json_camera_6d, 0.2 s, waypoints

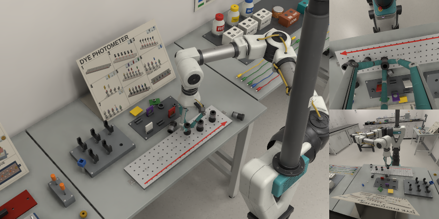R 93 66 1698, 1 67 74, -100 4 -2, 18, tips 0 -14 199, 15 9 199, -13 8 199. Base. Camera 1406, 0 -67 -75
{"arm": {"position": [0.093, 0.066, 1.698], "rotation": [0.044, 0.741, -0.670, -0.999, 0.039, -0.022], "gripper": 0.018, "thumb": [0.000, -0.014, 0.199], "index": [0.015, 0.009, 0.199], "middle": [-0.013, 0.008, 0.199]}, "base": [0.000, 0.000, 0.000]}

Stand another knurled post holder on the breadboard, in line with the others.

{"arm": {"position": [0.093, 0.082, 1.716], "rotation": [0.050, 0.742, -0.668, -0.999, 0.038, -0.032], "gripper": 0.003, "thumb": [0.000, -0.001, 0.194], "index": [-0.003, -0.003, 0.192], "middle": [0.003, -0.001, 0.193]}, "base": [0.000, 0.000, 0.000]}
